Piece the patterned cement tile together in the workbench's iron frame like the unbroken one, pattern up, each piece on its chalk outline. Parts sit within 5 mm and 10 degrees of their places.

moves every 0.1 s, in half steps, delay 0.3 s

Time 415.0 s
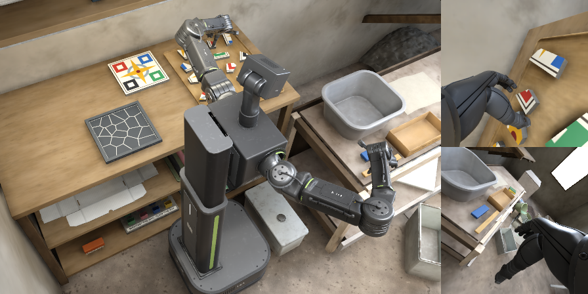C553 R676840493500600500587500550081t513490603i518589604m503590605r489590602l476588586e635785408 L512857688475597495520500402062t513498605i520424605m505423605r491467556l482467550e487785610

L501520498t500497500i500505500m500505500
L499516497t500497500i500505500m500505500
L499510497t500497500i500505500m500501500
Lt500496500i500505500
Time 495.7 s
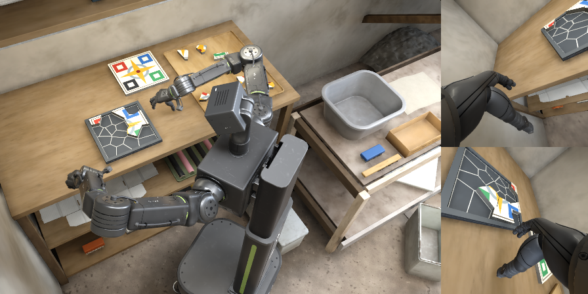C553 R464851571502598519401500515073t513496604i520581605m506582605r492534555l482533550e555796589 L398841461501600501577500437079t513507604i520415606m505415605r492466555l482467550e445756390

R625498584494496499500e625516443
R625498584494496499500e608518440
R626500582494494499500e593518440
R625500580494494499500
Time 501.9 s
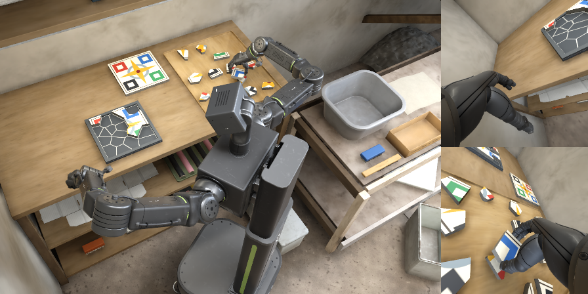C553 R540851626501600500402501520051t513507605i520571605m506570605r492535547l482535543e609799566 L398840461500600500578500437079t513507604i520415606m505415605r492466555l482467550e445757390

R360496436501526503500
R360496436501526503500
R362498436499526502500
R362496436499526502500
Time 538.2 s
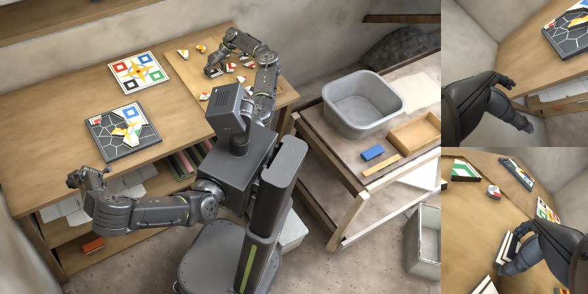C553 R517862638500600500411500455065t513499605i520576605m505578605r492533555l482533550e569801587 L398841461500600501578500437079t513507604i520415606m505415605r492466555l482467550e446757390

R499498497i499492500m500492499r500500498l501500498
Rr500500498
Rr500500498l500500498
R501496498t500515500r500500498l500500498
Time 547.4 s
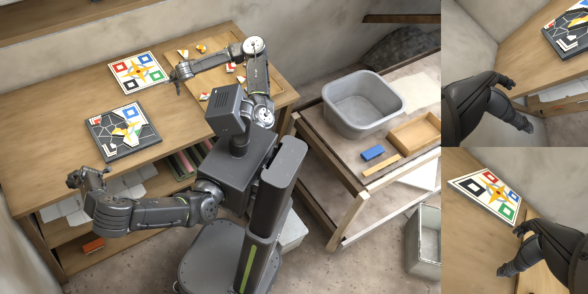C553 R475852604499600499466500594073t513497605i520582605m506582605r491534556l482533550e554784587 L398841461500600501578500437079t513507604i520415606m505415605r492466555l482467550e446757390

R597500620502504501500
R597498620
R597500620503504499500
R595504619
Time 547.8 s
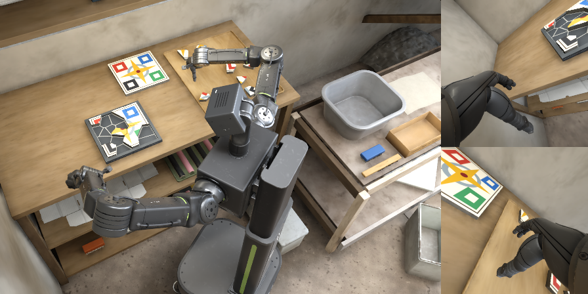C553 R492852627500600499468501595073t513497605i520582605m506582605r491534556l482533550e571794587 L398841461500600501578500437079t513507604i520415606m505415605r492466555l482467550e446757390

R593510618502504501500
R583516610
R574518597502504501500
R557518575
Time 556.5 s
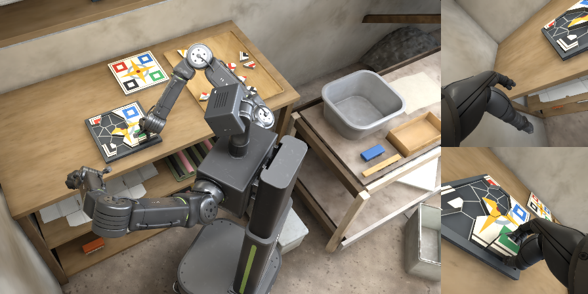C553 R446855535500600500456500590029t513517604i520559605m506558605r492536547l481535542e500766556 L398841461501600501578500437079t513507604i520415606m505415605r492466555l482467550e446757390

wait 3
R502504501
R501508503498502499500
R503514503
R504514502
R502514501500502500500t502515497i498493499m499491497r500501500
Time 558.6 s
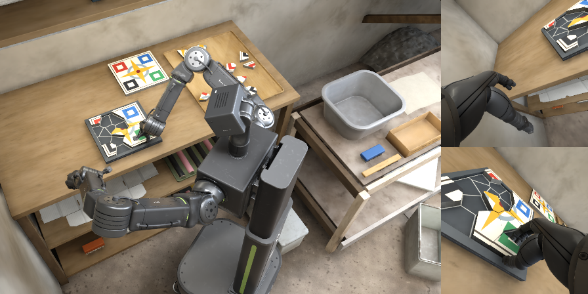C553 R446861536501600500457501590029t514516605i519559606m505558605r492536547l481535542e498770556 L398841461500600501578500437079t513507604i520415606m505415605r492466555l482467550e446757390

Rt500496500i500503500m500502500
Rt500490500i500510499m500510499r500499503l500499503
Rt499486500i500510500m500511500
Rt499485500r500498506l501498505
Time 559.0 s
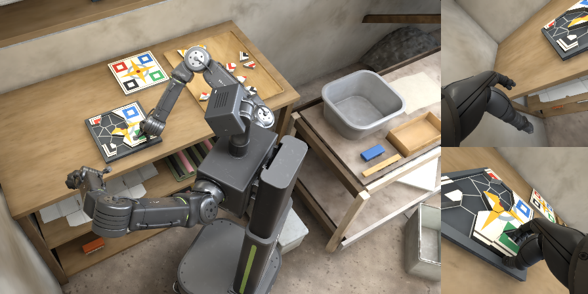C553 R446861536501600499457501590033t514516604i519561606m505560606r492536547l481535542e498770557 L398841461500600501578500437079t513507604i520415606m505415605r492466555l482467550e446757390

Rt499488499i501503500r500500503l501500503
Rt500496500r500500503l500500503
Rt500503500r500500502l500500501
Rt500506501l500500501
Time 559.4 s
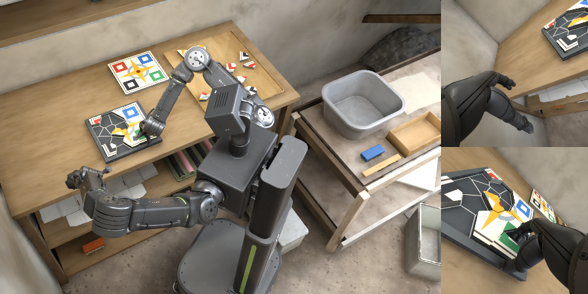C553 R446861536501600499457501590054t513505604i519571605m505571605r492535550l481534546e498770557 L398841461500600501578500437079t513507604i520415606m505415605r492466555l482467550e446757390

Rt500506500l500500501
R503498499r500500501
R502496501t500504500
R502490501r500499502l501499501
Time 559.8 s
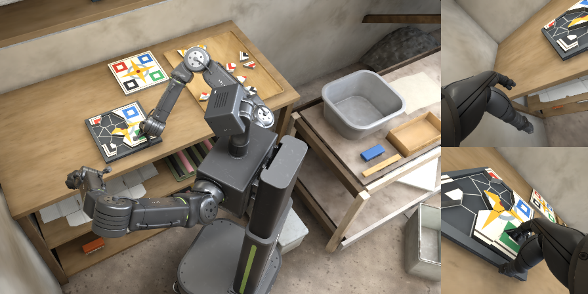C553 R446861536501600500457501590057t513503604i520572605m505572605r492535554l482533548e498770556 L398841461500600501578500437079t513507604i520415606m505415605r492466555l482467550e446757390

R502482501
R504474502t500500501
R507470505t500499500
R513470516499498502500e524478510
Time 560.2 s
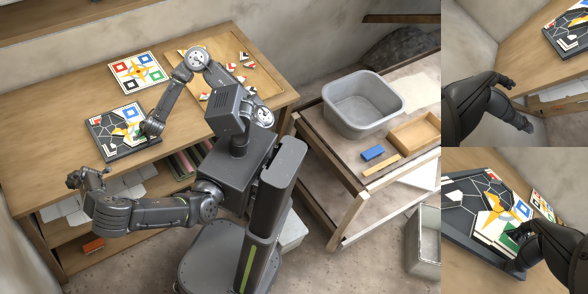C553 R446860536501600500457501590052t513507604i520572605m505572605r492534555l482533550e498770556 L398841461501600501578500437079t513507604i520415606m505415605r492466555l482467550e446757390

R521472533499492502500e536476522
R533476555500486500500
R549480580500482500500
R566488600500476500500e610504584
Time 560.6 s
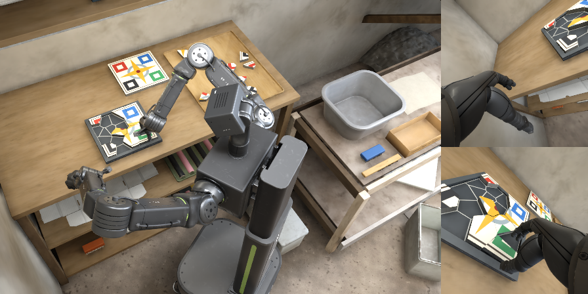C553 R447855537500600499456501590053t513507605i520572605m505572605r492534556l482533550e501767558 L398841461501600501578500437079t513507604i520415606m505415605r492466555l482467550e446757390

R581494611500472500500e645544608
R592498616500470500500e679582616
R598502616500470500500e701610599
R603502614502470501500e715622566
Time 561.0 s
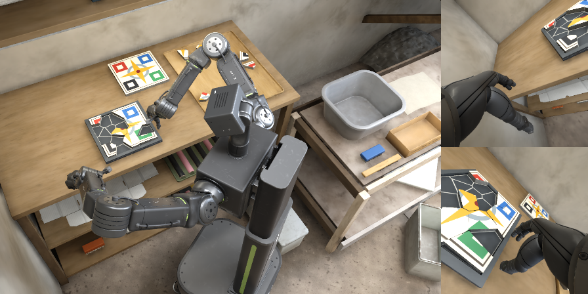C553 R455852552500600499445501584053t513506604i520572605m505572605r492534556l482533550e515764568 L398841461501600501577500437079t513507604i520415606m505415605r492466555l482467550e446757390

R610502608502470501500e718628528
R614504604502470501500e707618493
R622510600502470501500
R619516592502472501500
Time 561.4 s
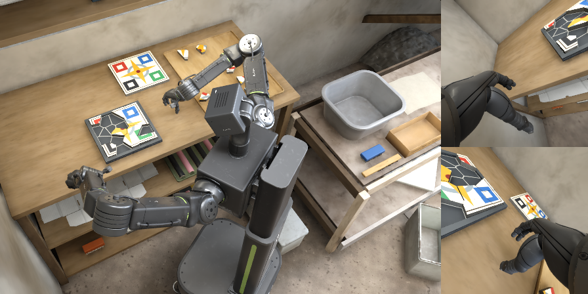C553 R472852573500600499430501571053t513506604i520572605m505572605r492534556l482533550e550781587 L398841461501600501577500437079t513507604i520415606m505415605r492466555l482467550e446757390

R610522578500474500500
R591522561500478500500
R571520543501484498500
R547514527503490499500
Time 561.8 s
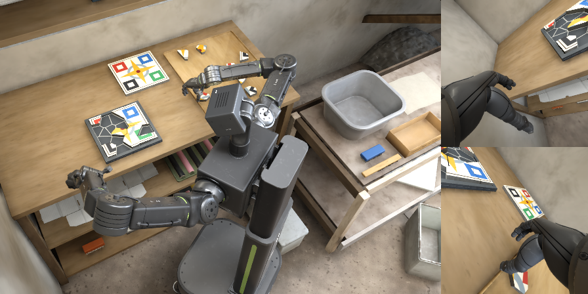C553 R493854591499600499418500557053t513506604i520572605m505572605r492534556l482533550e585801582 L398840461500600501578500437079t513507604i520415606m505415605r492466555l482467550e446757390

hold
hold
hold
hold
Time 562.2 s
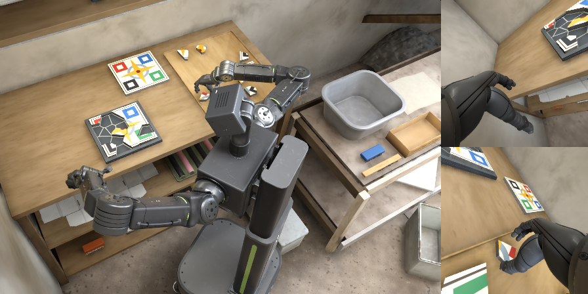C553 R505857599499600499413500549053t513506604i520572605m505572605r492534556l482533550e599808574 L398841461500600501578500437079t513507604i520415606m505415605r492466555l482467550e446757390

hold
hold
R502498496500498500500
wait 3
R499508497t500505500i500495500m500495500
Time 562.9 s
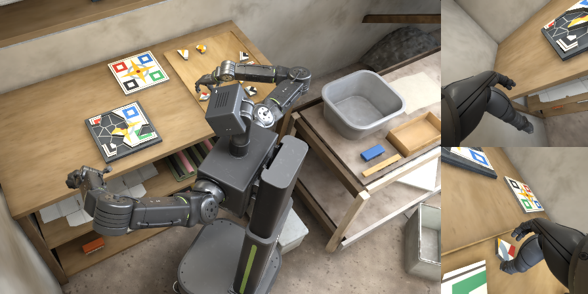C553 R505858599500600500413500549053t513506604i520572605m505572605r492534556l482533550e600808573 L398841461500600501578500437079t513507604i520415606m505415605r492466555l482467550e446757390

R497516497
R499522497t500505500i500495500m500495500
R501522498t500505500i500495500m500495500
R501518498t500504500i500495500m500495500
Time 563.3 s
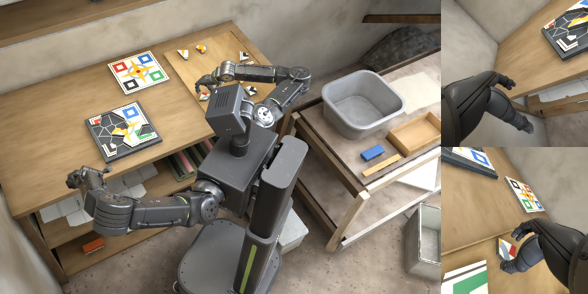C553 R505858598500600500412500548049t513508604i520570605m505570605r492534556l482533550e600808573 L398841461500600501578500437079t513507604i520415606m505415605r492466555l482467550e446757390

R501510498t500504500i500495500m500495500
Rt500504500i500495500m500495500
Rt500504500i500495500m500495500
Rt500499500i500495500m501500500
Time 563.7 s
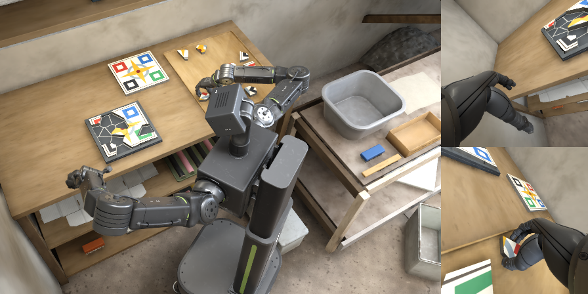C553 R505862598500600500412500548037t513514604i520564605m505564605r492534556l482533550e599807574 L398841461500600501578500437079t513507604i520415606m505415605r492466555l482467550e446757390

Ri500495500m500501500
Ri500497500
Rt500508499m500496499r500500499
Rt501512498i499498499m500494498r500500497l500500498
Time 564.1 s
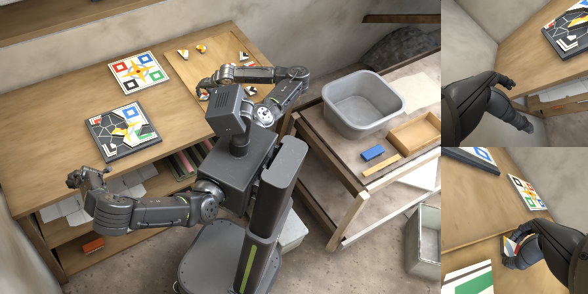C553 R505862598500600500412500548033t513514605i520558606m505561606r492534556l482533550e599807574 L398841461500600501578500437079t513507604i520415606m505415605r492466555l482467550e446757390

Rt501510499i499499499m500495499
Rt501509499i499497499
Rt501510499i500495499m500495499r500500498l501500498
R501488498t500511498m500494498r500500498
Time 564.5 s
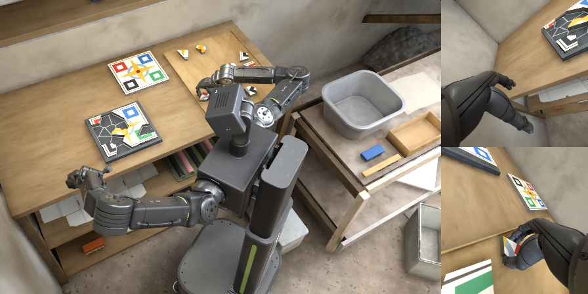C553 R505863598500600500412500548030t513516604i520557605m505560605r492534554l482533549e599807574 L398841461500600501578500437079t513507604i520415606m505415605r492466555l482467550e446757390

R501476498t500512498i499493499m500493498r500500498l501501498
R499462497500498500500r500500498l500500498
R493458495r500500498l500500498
R478458486500492500500t501514497r500500498l500500498
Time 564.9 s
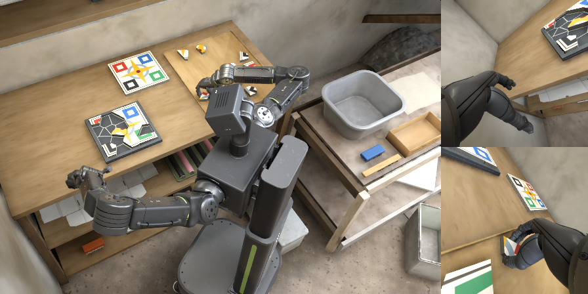C553 R505862598500600500412500548030t513516605i520557605m506560605r492533552l483533547e599807574 L398841461500600501578500437079t513507604i520415606m505415605r492466555l482467550e446757390

R459462478500488500500t501515497i500493498m499492498r500500498
R434470465500480500500t501516497r499501498l500501499
R411478453500474500500
R392488443500468500500t501516496i499493498
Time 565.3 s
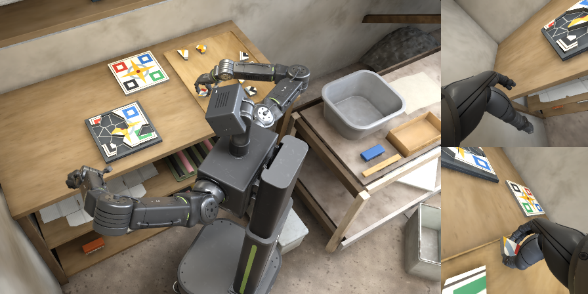C553 R503855597500600499411500546030t513516605i520557606m506560605r492533549l483533544e598807575 L398840461500600501578500437079t513507604i520415606m505415605r492466555l482467550e446757390

R379494437500466500500r500501499l500501499
R373496435502464501500e369444542
R372498432501462503500e363446530
R372496432501462503500e358450517
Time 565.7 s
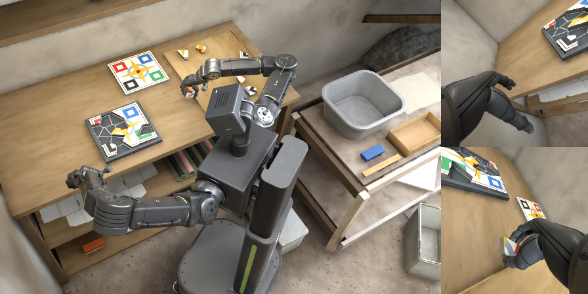C553 R486851589501600500405501530029t513517605i520557605m505560605r491534548l482534544e586800582 L398841461500600500578500437079t513507604i520415606m505415605r492466555l482467550e446756390

R372498432499462502500
R370496433499462502500
R370498433499462502500
R370498433499464502500
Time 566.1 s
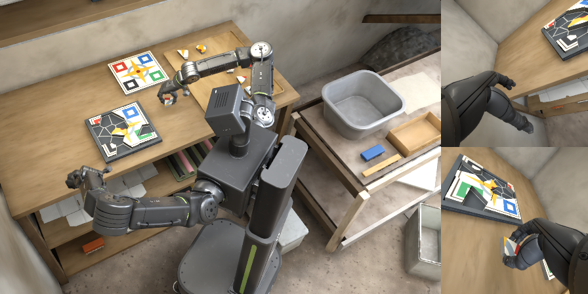C553 R463851577501600500400501507029t513517604i520557605m505560605r492535547l482535543e561791588 L398841461500600500578500437079t513507604i520415606m505415605r492466555l482467550e446756390

R372500432501464503500
R372502432501462503500e366522453
R373508435501462503500e370532442
R383512439499466502500
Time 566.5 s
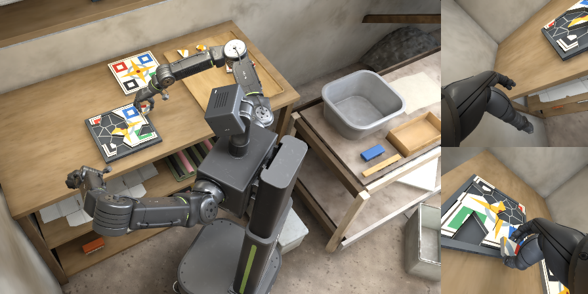C553 R439851565501600500401501484029t513517604i520557605m505560605r492535547l482535543e535788586 L398841461500600501578500437079t513507604i520415606m505415605r492466555l482467550e447757390

R397516447498470504500
R420514459498476504500
R443512471501484503500
R470508485501492503500
